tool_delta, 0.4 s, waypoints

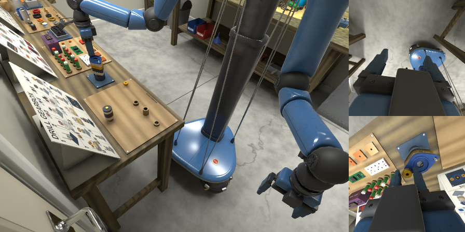R -378 530 869, 0 100 0, 44 0 -90, 33. L 345 560 183, 0 100 0, -79 0 61, 94. Base. Camera 1484, 6 75 66, 100 -7 0

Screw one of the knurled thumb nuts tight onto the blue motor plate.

R500500500500500391500 L500500500 B500500500
